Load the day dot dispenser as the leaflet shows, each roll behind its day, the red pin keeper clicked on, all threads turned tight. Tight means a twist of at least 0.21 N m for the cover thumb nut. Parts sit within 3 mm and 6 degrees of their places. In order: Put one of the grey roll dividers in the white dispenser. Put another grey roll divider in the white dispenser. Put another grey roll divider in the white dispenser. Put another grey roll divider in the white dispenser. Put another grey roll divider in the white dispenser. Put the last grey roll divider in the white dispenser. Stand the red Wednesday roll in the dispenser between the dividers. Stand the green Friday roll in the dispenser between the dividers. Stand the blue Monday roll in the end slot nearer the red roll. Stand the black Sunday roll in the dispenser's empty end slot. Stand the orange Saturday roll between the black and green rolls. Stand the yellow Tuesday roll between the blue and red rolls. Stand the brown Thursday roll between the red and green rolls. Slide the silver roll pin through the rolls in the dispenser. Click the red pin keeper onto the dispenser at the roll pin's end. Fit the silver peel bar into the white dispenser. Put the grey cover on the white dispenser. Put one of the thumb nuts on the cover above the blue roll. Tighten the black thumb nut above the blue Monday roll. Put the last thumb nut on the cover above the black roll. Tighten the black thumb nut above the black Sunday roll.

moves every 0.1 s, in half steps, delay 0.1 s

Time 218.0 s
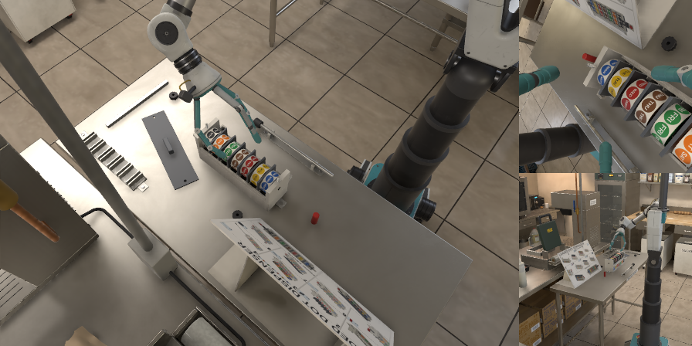C561 R491698385555569452448573545110t500438699i553531700m447531699e498604483

R502492502
R502496502
hold
hold
B500497500
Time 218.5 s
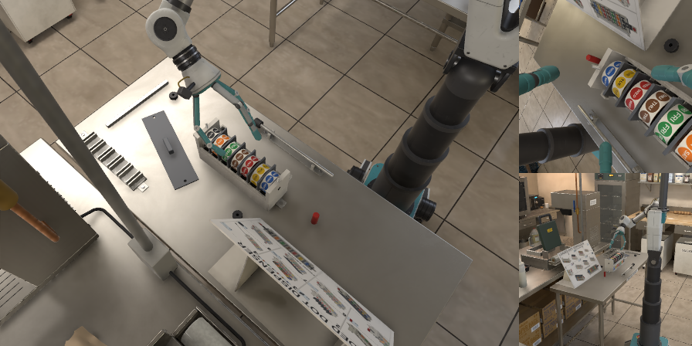C561 R491697385555568452448573544110t500438699i553531700m447531699e498604484

B500489500
B501480500
B501472500
B501465500
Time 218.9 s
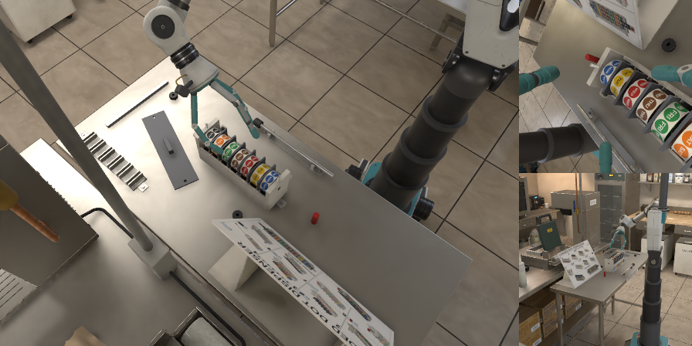C561 R487697387555569452448573544110t500438699i553531700m447531699e492604487

B502458500
B502453500
B502449500
B502446500
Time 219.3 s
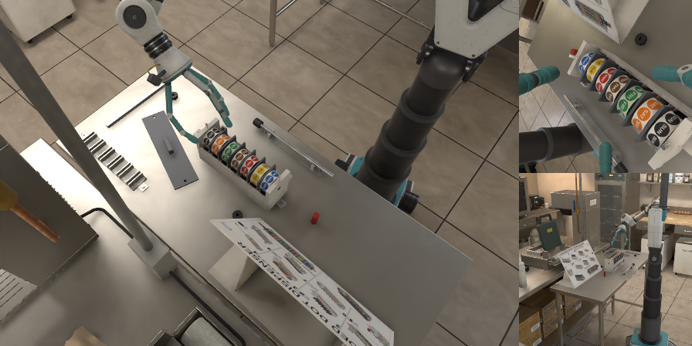C561 R469697396555568452448573544110t500438699i553531700m447531699e474605496

B502443500
B502442500
B502441499
B502442499
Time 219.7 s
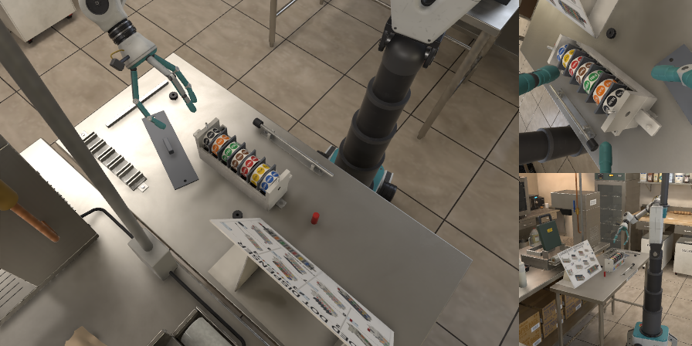C561 R447697407556568452448573544110t500438699i553531700m447531699e452604507

B502444500
B502448500
B502452500
B502458500
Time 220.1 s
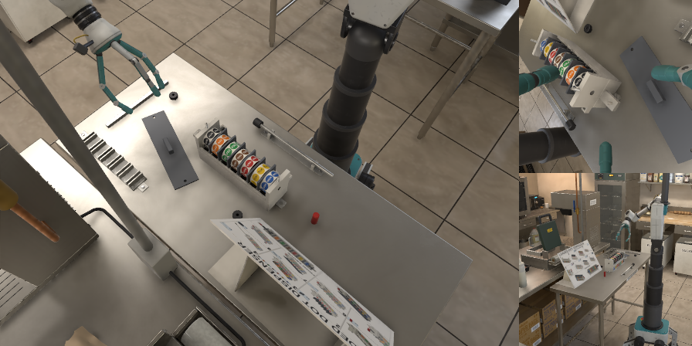C561 R426697418556568452449573544110t500438699i553531700m447531699e432604518

B502464500
B501471500
B500479500
B500487500
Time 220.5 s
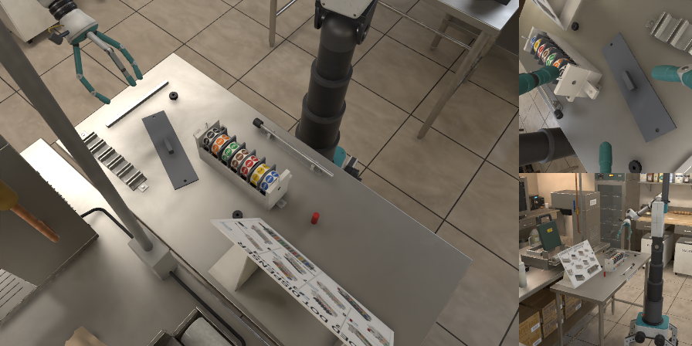C561 R413697424556568452448573544110t500438699i553531700m447531699e420603524

hold
hold
hold
hold
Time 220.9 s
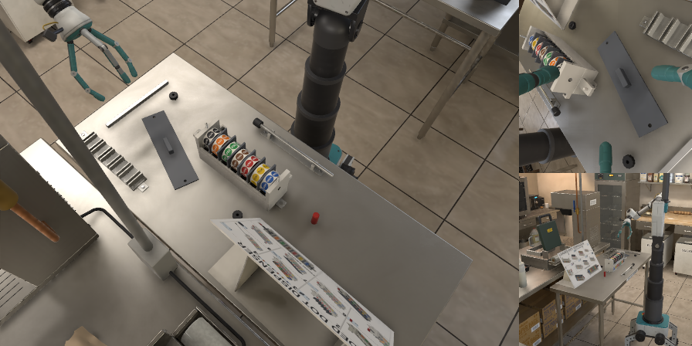C561 R412697425555568452448573544110t500438699i553531700m447531699e419603524

hold
hold
hold
hold
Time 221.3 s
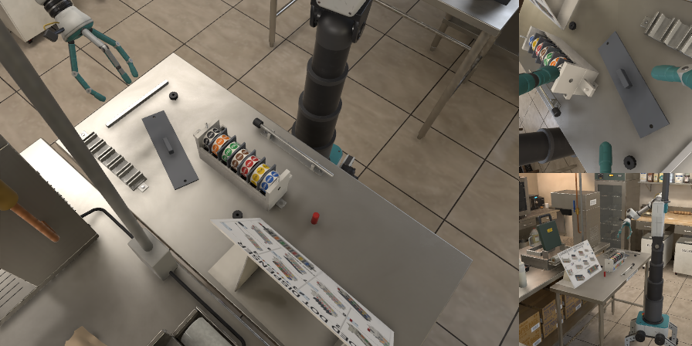C561 R412697425555568452448573544110t500438699i553531700m447531699e419604524

hold
hold
R534504498506512501500t500503500i498499500m503498500
R569514495515524503500t500508500i493496500m508495500
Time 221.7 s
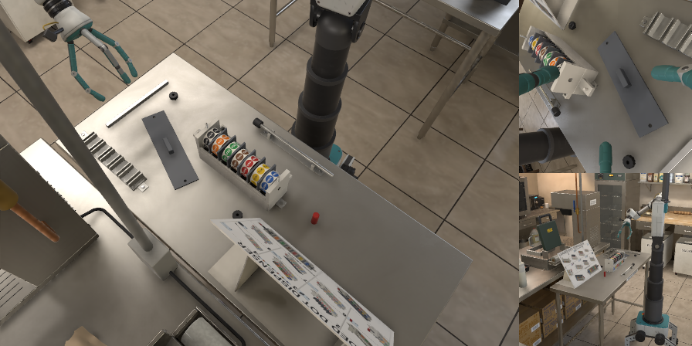C561 R411697425555568452448573545110t500438699i553531700m447531699e419603524

R609524492525540503500t500512500i490494500m511494500
R633530490530548504500t500512500i490494500m511494500
R639532489531552503500t500512500i490494500m511494500
R635530488530550504500t500512500i490494500m510494500
